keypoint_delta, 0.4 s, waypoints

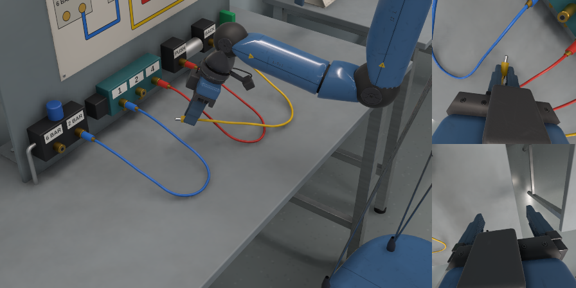R 264 821 1765, -7 100 6, 65 0 76, 94. L -70 875 1230, -42 91 1, 4 0 100, 15. Base. Camera 955, -1 61 79, 100 1 0

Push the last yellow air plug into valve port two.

R500500500 L445489524514500521501500553 B500500500
